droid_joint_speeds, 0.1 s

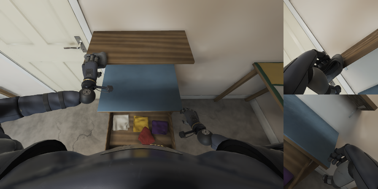R joints -17 59 -47 113 -45 -40 99, 328 -276 882, 25 2 -97, 96 9 25, 36, tips 15 21 125, 21 73 125, 4 72 125, -13 73 122, -28 75 109. L joints 48 59 -91 117 -42 -70 112, 560 249 1115, 77 6 -64, -64 -5 -77, 70, tips 15 -7 124, 21 -92 125, 4 -93 125, -12 -92 121, -27 -90 109. Torso joints 909. Base. Head 0 62. Camera 114 0 1601, 47 0 -88, 0 -100 0

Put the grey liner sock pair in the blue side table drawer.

[0.00, 0.00, 0.00, 0.00, 0.00, 0.00, 0.00, 0.62, 0.000, 0.000, 0.000, 0.000, 0.000, 0.000, 0.000, 0.000, 0.000, 0.000, 0.000, 0.000, 0.000, 0.000, 0.000, 0.02, 0.02, 0.02, 0.01, 0.04, 0.02, -0.02, 0.38, 0.000, -0.014, 0.005, 0.000, 0.019, 0.004, 0.000, 0.011, 0.004, 0.000, 0.013, 0.000, 0.000, 0.016, -0.002, 0.000, 0.000, 0.000, 0.00, 0.00, 0.00]
